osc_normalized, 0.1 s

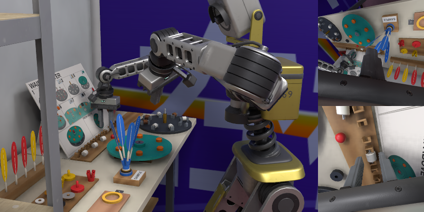R 461 -422 43, 0 0 -100, 93 -37 0, 30. L 310 99 291, 6 -57 -82, 77 55 -33, 0. Base. Camera 416 1164 582, -10 -95 -28, -99 11 1

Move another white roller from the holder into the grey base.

[-0.001, 0.003, -0.046, 0.000, 0.000, 0.000, 0.45, 0.000, 0.000, 0.000, 0.000, 0.000, 0.000, 1.00, 0.000, 0.000, 0.000]
